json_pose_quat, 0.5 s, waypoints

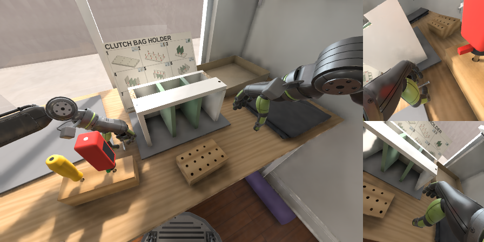R 392 -198 164, 0 0 -100, 94 34 0, 78, tips 15 0 125, 21 93 125, 4 93 125, -13 94 121, -28 95 107. L 378 221 11, -21 -9 -97, -44 90 1, 13, tips 17 -27 107, 17 -67 108, 6 -43 74, -10 -40 66, -22 -39 60. Base. Head 0 47. Camera 101 0 454, 68 0 -73, 0 -100 0
{"right": {"position": [0.392, -0.198, 0.164], "rotation": [0.000, -0.575, -0.818, 0.001], "gripper": 0.078, "thumb": [0.015, 0.000, 0.125], "index": [0.021, 0.093, 0.125], "middle": [0.004, 0.093, 0.125], "ring": [-0.013, 0.094, 0.121], "little": [-0.028, 0.095, 0.107]}, "left": {"position": [0.378, 0.221, 0.011], "rotation": [0.112, 0.228, -0.967, 0.021], "gripper": 0.013, "thumb": [0.017, -0.027, 0.107], "index": [0.017, -0.067, 0.108], "middle": [0.006, -0.043, 0.074], "ring": [-0.010, -0.040, 0.066], "little": [-0.022, -0.039, 0.060]}, "base": [0.000, 0.000, 0.000], "head": [0.001, 0.823]}

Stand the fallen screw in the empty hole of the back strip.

{"right": {"position": [0.391, -0.198, 0.164], "rotation": [0.001, -0.574, -0.819, 0.001], "ring": [-0.013, 0.094, 0.122], "little": [-0.027, 0.095, 0.107]}, "left": {"position": [0.377, 0.220, -0.006], "rotation": [0.112, 0.228, -0.967, 0.022], "little": [-0.021, -0.039, 0.059]}, "head": [-0.001, 0.822]}
